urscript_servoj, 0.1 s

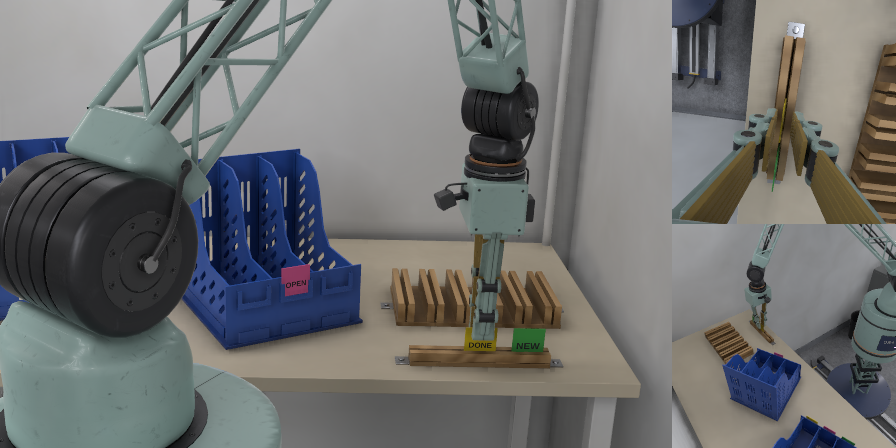R joints 95 45 112 0 23 -130, -32 -715 72, 0 0 -100, 57 -82 0, 20. Torso joints 219. Base. Camera -585 537 693, 52 -79 -33, -83 -56 3
servoj([1.6569, 0.7854, 1.9517, 0.0004, 0.4036, -2.2634])
rq_move(226)
set_torso([0.219])
set_base([0.000, 0.000, 0.0000])

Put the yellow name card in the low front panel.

servoj([1.6571, 0.7853, 1.9503, 0.0002, 0.4073, -2.2634])
rq_move(255)
